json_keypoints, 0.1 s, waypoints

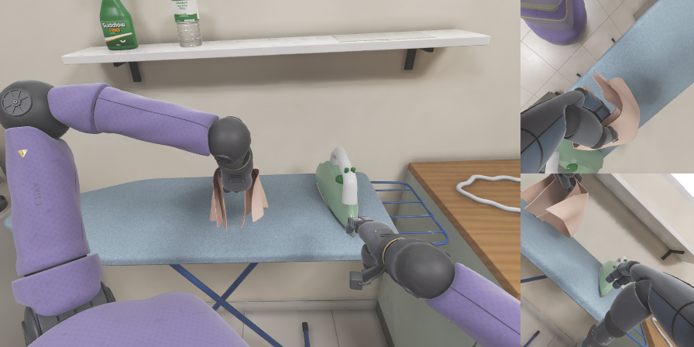R 575 59 967, 25 28 -93, 62 69 38, 83, tips 17 -11 104, 26 92 106, 7 92 106. L 501 344 1085, 70 68 -23, 17 15 97, 0, tips 17 -32 107, 26 -47 108, 7 -48 108. Camera 143 -130 1420, 58 63 -51, 72 -70 -5
{"right": {"points": [544.9, 24.9, 1078.4, 543.3, 23.7, 947.9, 606.5, 94.5, 986.8], "thumb": [16.6, -11.1, 104.1], "index": [26.3, 92.3, 106.1], "middle": [7.2, 92.3, 106.1]}, "left": {"points": [417.5, 262.4, 1112.7, 503.0, 345.4, 1095.1, 499.5, 342.3, 1075.4], "thumb": [16.9, -31.7, 106.6], "index": [26.3, -47.5, 108.1], "middle": [7.2, -47.5, 108.1]}}

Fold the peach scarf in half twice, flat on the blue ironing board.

{"right": {"points": [546.6, 25.3, 1078.8, 543.4, 23.4, 948.3, 607.0, 94.5, 986.1], "thumb": [16.7, -11.2, 104.1], "index": [26.3, 92.7, 106.1], "middle": [7.2, 92.4, 106.1]}, "left": {"points": [417.0, 262.5, 1112.5, 502.6, 345.3, 1095.2, 499.4, 342.2, 1075.7], "thumb": [21.9, -71.1, 83.2], "index": [26.3, -20.0, 89.6], "middle": [7.2, -30.0, 98.6]}}
